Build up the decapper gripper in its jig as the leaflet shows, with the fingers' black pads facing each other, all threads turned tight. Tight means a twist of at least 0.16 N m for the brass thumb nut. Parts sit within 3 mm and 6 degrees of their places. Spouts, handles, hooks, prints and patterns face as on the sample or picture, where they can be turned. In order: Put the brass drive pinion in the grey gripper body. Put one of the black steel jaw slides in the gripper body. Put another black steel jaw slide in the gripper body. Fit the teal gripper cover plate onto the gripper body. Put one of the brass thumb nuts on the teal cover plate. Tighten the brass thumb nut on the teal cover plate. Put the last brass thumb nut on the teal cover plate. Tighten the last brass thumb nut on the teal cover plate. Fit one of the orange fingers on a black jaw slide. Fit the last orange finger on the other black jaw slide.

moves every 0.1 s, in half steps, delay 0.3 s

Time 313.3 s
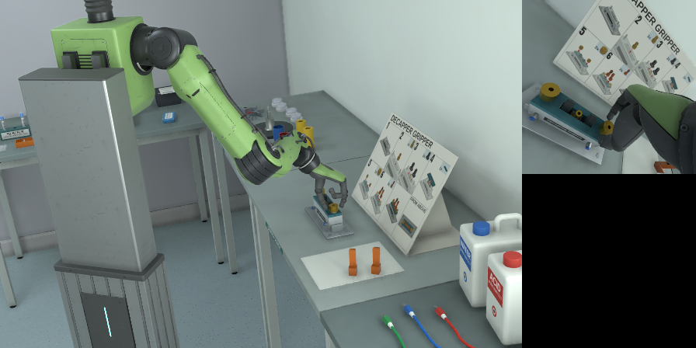C523 R530726708502599487599501517018t515524624i515570625m506543574r490540566e483659640

Ri500496500
Ri500495500
Rt500504499i500497499
Rt501516496i502486496m500500498r500500498
Rt502525492i504478491m500500497r500500497
R499500499500504500500t503529490i505474489m500500497
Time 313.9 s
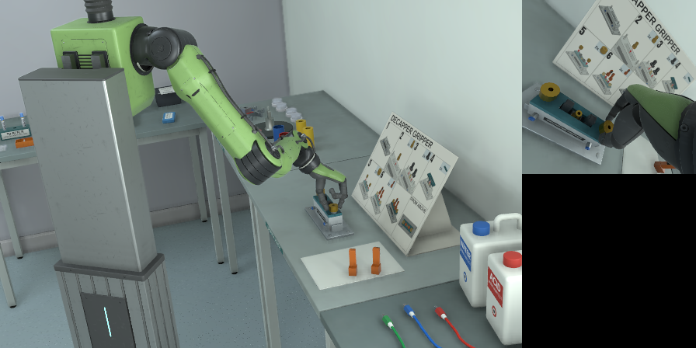C523 R530726708502599487599501517013t515526625i515563626m506543574r490540566e483659640

R499500499504516502500t502530489i504473488m500500497r500500497
R500500497508526500500t502530488i505472487m500500497r500500497
R500498497511530501500m500500497
R500498497511530501500t502522493i503479492m500500497r500501497
R500500497508530500500t502514496i500487495m500500497
R500500497508530500500t503514496m500500497r500501497
